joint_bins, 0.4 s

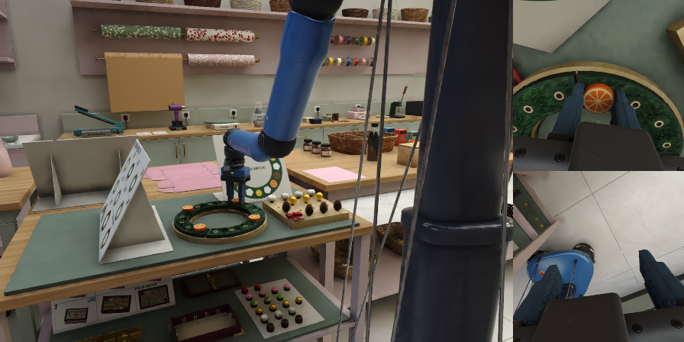R joints 23 29 84 0 -113 -23, 555 -414 210, 0 0 -100, 0 -100 0, 94. L joints 19 22 68 0 -90 -50, 540 378 60, 0 0 -100, -51 -86 0, 35. Torso joints 831. Base. Camera -683 404 466, 97 -8 -24, -9 -100 -1

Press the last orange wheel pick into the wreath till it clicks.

128 128 127 128 128 128 255 128 129 121 127 133 129 135 128 128 128 128
